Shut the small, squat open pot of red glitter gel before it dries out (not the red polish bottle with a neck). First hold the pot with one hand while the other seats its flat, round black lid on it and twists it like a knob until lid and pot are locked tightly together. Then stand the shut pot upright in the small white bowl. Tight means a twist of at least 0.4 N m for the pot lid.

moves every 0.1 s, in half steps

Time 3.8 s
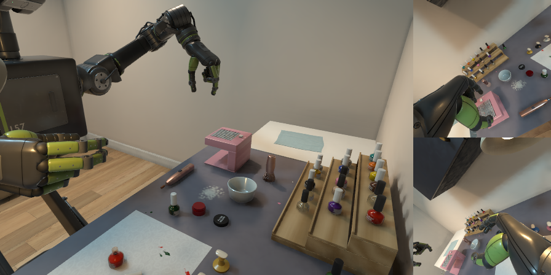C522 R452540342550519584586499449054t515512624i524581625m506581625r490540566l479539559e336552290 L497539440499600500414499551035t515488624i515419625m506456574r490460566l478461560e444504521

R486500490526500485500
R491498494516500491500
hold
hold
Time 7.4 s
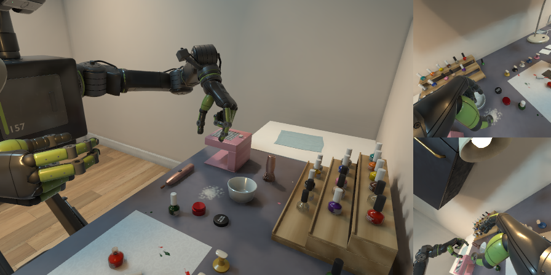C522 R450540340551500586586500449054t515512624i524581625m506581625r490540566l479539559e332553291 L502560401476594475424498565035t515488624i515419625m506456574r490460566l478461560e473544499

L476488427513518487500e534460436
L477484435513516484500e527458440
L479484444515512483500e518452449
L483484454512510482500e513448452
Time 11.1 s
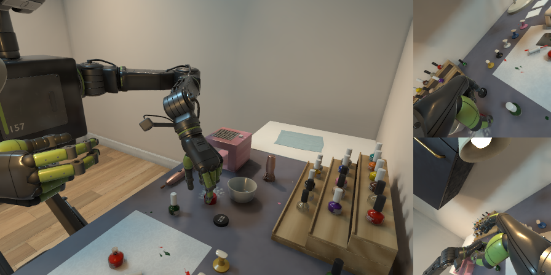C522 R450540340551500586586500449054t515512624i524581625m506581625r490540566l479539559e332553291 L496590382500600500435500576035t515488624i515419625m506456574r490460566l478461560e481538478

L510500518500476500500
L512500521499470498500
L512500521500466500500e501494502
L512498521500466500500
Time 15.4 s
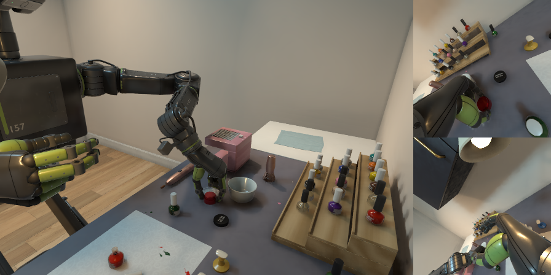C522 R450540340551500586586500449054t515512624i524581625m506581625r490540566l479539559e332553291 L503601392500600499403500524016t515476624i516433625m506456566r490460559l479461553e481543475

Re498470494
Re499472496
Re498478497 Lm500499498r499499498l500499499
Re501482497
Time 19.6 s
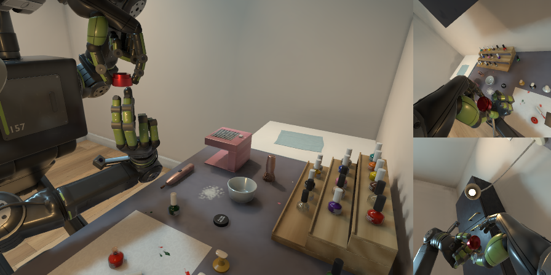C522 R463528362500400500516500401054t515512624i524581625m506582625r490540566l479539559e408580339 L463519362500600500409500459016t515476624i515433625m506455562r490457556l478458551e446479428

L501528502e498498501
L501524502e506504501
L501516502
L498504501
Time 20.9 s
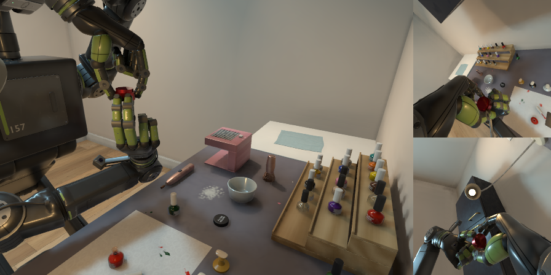C522 R463528362500400500516500401038t515520624i524573625m506573625r490540566l479539559e408580339 L464525362500600500409500459016t515476624i515433625m506455562r490457556l478458551e446479428

Rt500504500i500495500m500495500
Rt500504500i500495500m500495500
Rt500504500i500495500m500495500
Rt500504500i500495500m500495500
Rt500499500i500499500m500495500
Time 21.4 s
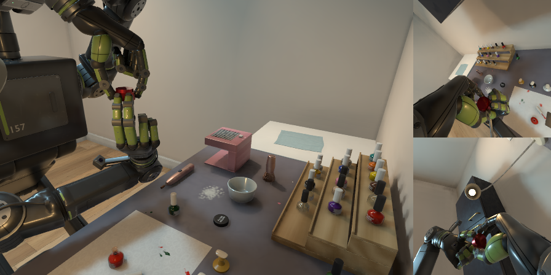C522 R463528362500400500516500401029t515523625i524567626m506566626r490540566l479539559e408580339 L464525362500600500409500459016t515476624i515433625m506455562r490457556l478458551e446479428

Rt501515497i499493498m500494498r500500499l500500499
Rt503530490i498486495m500488494r500500497l500500497
Rt504541482i497480493m499483491l501500497
Rt504539483r500500497
Rt504539483i497479493m500481492r500500497l501501498
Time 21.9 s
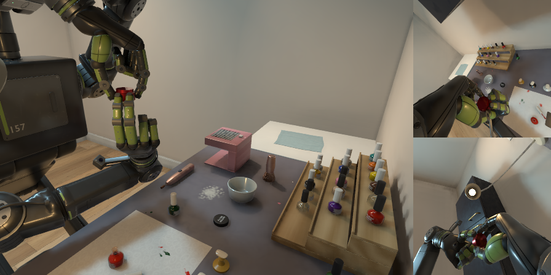C522 R463528362500400500516500401025t516527624i523567625m505566625r490540563l479539556e408580339 L464525362500600500409500459016t516476624i515433625m506455562r490457556l478458551e446479428

Rl501501498
Ri498478492r500500497l500500498
Rr500501497l500500498
Lt501491499i501509498
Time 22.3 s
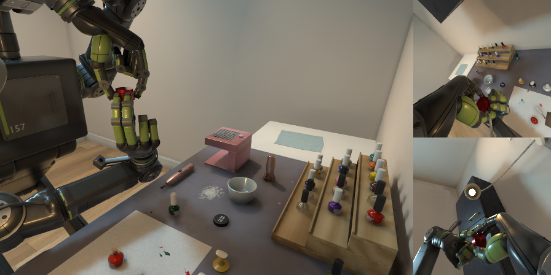C522 R463528362500400500516500401025t516526624i525566625m508566625r490541559l479540554e408580339 L464525362500600500409500459016t515476624i516433625m506455562r490457556l478458551e446479428

Ri496479493m498480491r500501497l500501498 Lt501497499i500503499
Lt501501500i500499500
Lt501503500i500496500
Rr500501499l500501499 Lt500505500i500495500
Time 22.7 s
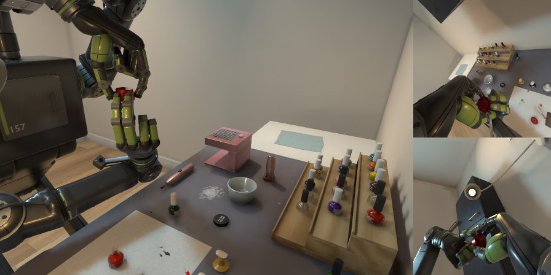C522 R463528362500400500516500401025t515526624i525566626m507566625r490541557l478541552e408580339 L464525362500600500409500459020t515478624i516431625m506455562r490457556l478458551e446479428

Lt500506500i500492500m500501505r500502504l500502504
Lt500504500m500501506r500501504l500501503
Rt505539483r499501499 Lm500499507r500502507l501502506
L498494501m500500506r500500504
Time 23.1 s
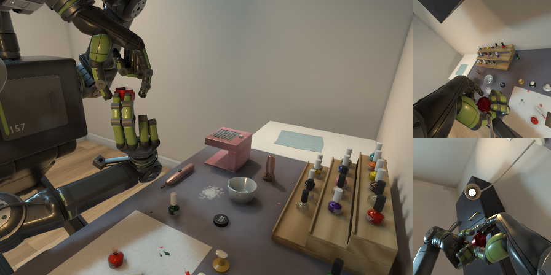C522 R463528362500400500516500401025t515526624i525566626m507566625r490542556l478542551e408580339 L464525362500600500409500459028t515483624i515424625m506456569r490459561l478460556e446479428

L498468501m500500505r500500504l500500503
L498446501m500501504r500500502l500500502e498500494
L497460502r500500502l500500502e503504493
L498486501l501501502e504504495
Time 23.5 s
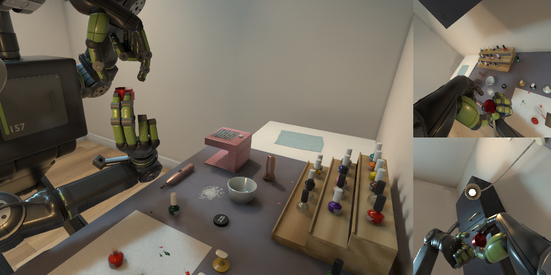C522 R463528362500400500516500401025t515526624i525566626m507566625r489543556l478542551e408580339 L464517362500600499409500459028t515483624i515423625m506456574r490459564l478460558e446478428

Lr500500501
Lr500501501
hold
Lt499503501i499496501
Rt506539483i496479492 Lt499512502i499486502
Lt500521500i500479500
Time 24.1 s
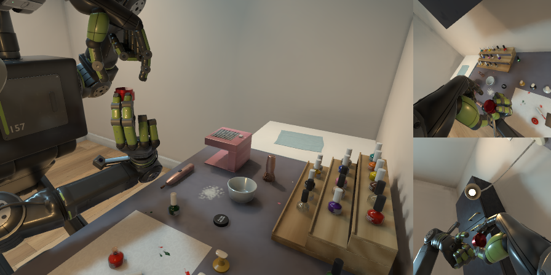C522 R463528362500400500516500401025t515526624i525566626m507566625r489543556l478542551e408580339 L464517362500600500409500459031t515485625i515421626m506456574r490460566l479461559e446479428

Lt500524498i500477497
Lt501518497
Lt500510498i500491498
hold
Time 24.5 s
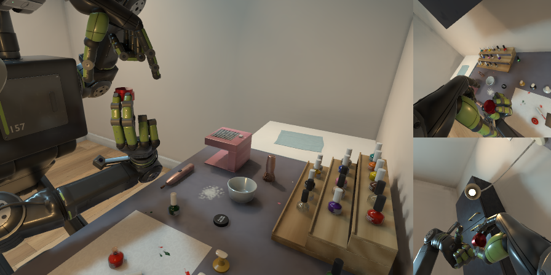C522 R463528362500400500516500401024t516526624i526565626m507566625r489543556l478542551e408580339 L464517362500600500409500459070t515511623i515395624m506456574r490460566l479461559e446479428

hold
hold
hold
L516494506500508500500t500490502i500506502e501494512
L537492511500518500500t500484500i500512502e505490528
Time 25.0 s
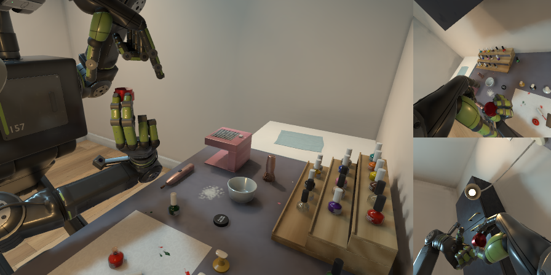C522 R463528362500400500516500401024t516526624i526565626m507566625r489543556l478542551e408580339 L466517363500600500407500463066t515508624i515397625m506456574r490460566l479461559e446478429

L557492516500528500500t500484498i500514501e521494541
L568498518499536498500t500488494i500512497
L576510518499544498500t501489487i500510490
Rt506539482i495479492 L573524518500548500500t501490486i501513483
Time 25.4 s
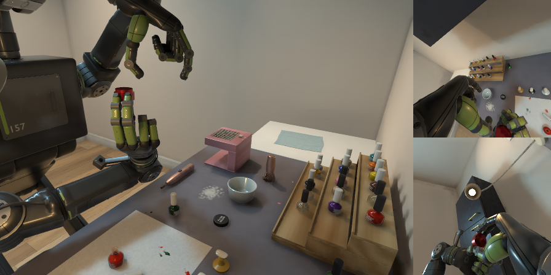C522 R463528362500400500516500401024t516526624i526565626m507566625r489543556l478542551e408580339 L479517366500600500401500487041t515491618i515413622m506456574r490460566l479461559e453479439

L566538518500548500500t501494497i500504498
L559550515499548498500t500501500i500501496
L550560512499550498500t499500498i500499499
L540568509499548498500t500497495i501505495m500500499r500500499l500500499
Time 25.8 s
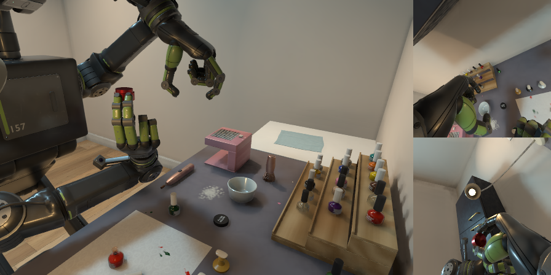C522 R463528362500400500516500401025t518526624i525566626m507565625r489543556l478542551e408580339 L494530369500600500404500528032t516486611i515420613m506456574r490460566l479461559e465488452

L535572508499548498500t500493496i501507497m500500497r500500497l500500497
L533572509499548498500t500501501i499500500m500500501r500500501l500499500
L532572507499548498500t500500501i500501499m499500500r500500501l500499500
L532574507500548500500t500502499i500497500m500500502r500500502l500500502
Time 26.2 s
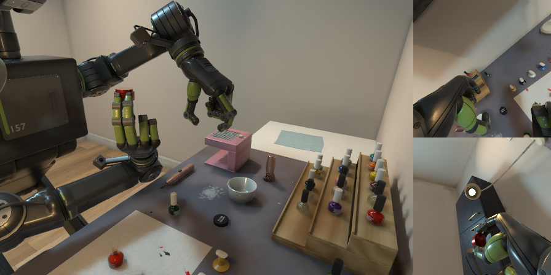C522 R463528363500400500516500401025t518526624i525566626m507565625r489543556l478542551e408580339 L501547371500600500420500560029t516484610i515423611m506457573r490460565l479460559e474500462

L529576507500550500500t500497498i500502499m500500499r500500499l501500500
L523576506499550498500t500494498i500504499m500500497r500500497l500500497e521558527
L519576504499548498500t500501498i500500496m500500501r500500501l500500501e516554520
Rt502539483m498482492 L517578503499548498500t500502500i500499500m500500501r500500501l500500501e516558513
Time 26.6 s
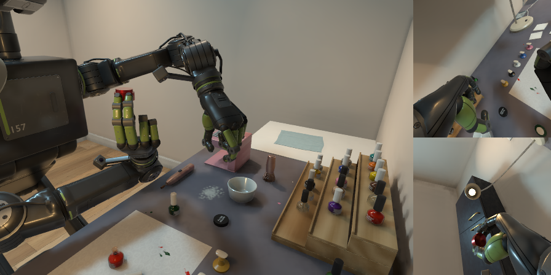C522 R463528363500400500516500401025t518526624i525566626m507565625r489543556l478542551e408580339 L507564372500600500447500585025t516481607i516424609m506457573r490460565l478461558e479513468

L512580504500544500500t500504499i500497498m500500503r500500502
R497498499 L509582503500540500500m500500501
L506582501501532497500
L503580501501524497500
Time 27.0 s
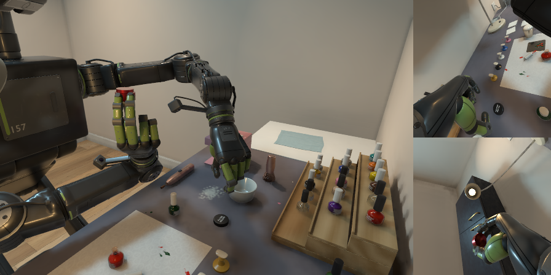C522 R463528362500400500516500401024t517526624i524566626m505565625r489543556l478542551e408580339 L509580373500600500470500595029t516484607i516422608m506457574r490460566l479461559e482526468

L500576500500512500500e506540491
L497572499e502532496
L497558499e503528493
L497542499e501518494
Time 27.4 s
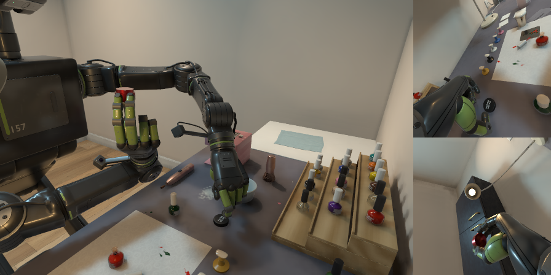C522 R463528363500400500516500401024t517526624i524566626m505565625r489543556l478542551e408580339 L509596373500600500475500597029t516484607i516422608m506457574r490460566l479461559e482533467

L499518498e501510497
Le501506497
Rt502539483
hold
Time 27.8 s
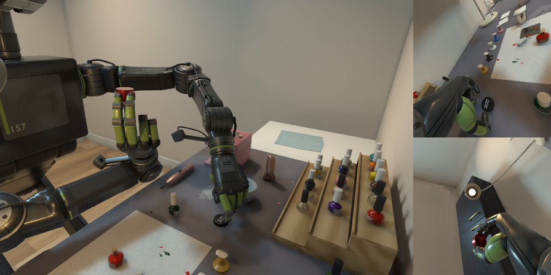C522 R463528363500400500516500401024t516526624i524566626m505565625r489543556l478542551e408580339 L509598373500600500475500597029t516484607i516422608m506457574r490460566l479461559e483534467

hold
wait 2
L496496498
hold
hold
